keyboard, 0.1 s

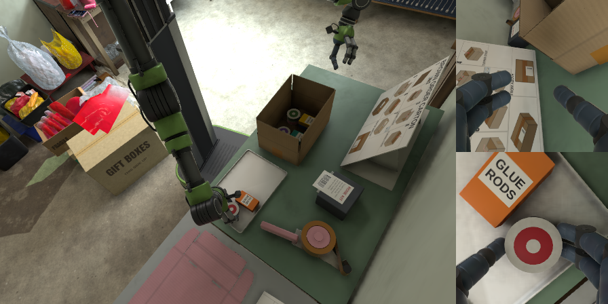R -149 983 375, 25 97 6, 21 0 -98, 49, tips 0 -33 145, 12 33 146, -12 33 146. L 316 801 874, -17 43 -89, -46 76 46, 44, tips 0 31 145, 12 -29 146, -12 -30 146. Base. Camera 1007, -14 84 53, 99 16 0

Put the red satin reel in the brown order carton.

R> x16 middle 0 -1 0
